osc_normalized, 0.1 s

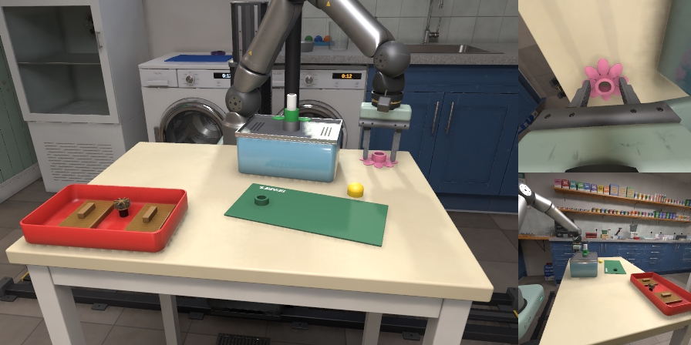R 345 389 18, 0 0 -100, -14 -99 0, 53. Camera 1230 224 360, -90 -13 -41, -14 99 -1

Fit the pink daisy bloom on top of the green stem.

[0.000, 0.000, 0.000, 0.000, 0.000, 0.000, 0.77]
